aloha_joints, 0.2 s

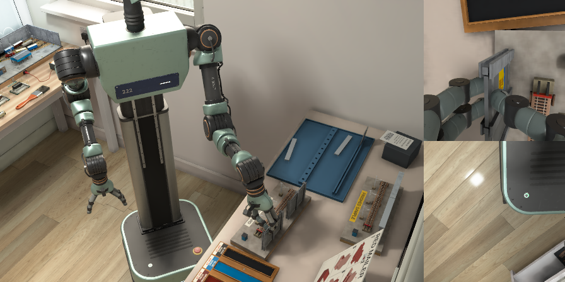R joints -49 1 107 0 -58 -90, 99 -241 670, 0 0 -100, -1 100 0, 126, tips 0 -75 146, 12 74 147, -12 74 147. L joints 25 -3 80 -13 -89 31, 611 252 887, 27 17 -95, -80 -50 -32, 0, tips 0 4 143, 12 -12 148, -12 -11 148. Torso joints 782. Base. Camera 1552 -222 2139, -73 23 -64, 33 94 -4
[0.442, -0.060, 1.397, -0.228, -1.559, 0.547, 0.00, 0.000, 0.004, 0.143, 0.012, -0.012, 0.148, -0.012, -0.011, 0.148, -0.852, 0.011, 1.860, 0.006, -1.011, -1.575, 1.00, 0.000, -0.075, 0.146, 0.012, 0.074, 0.147, -0.012, 0.074, 0.147, 0.782, 0.000, 0.000, 0.000]

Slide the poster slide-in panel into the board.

[0.443, -0.060, 1.397, -0.228, -1.560, 0.546, 0.00, 0.000, 0.002, 0.142, 0.012, -0.011, 0.148, -0.012, -0.010, 0.147, -0.852, 0.011, 1.860, 0.006, -1.011, -1.575, 1.00, 0.000, -0.075, 0.146, 0.012, 0.074, 0.147, -0.012, 0.074, 0.147, 0.782, 0.000, 0.000, 0.000]
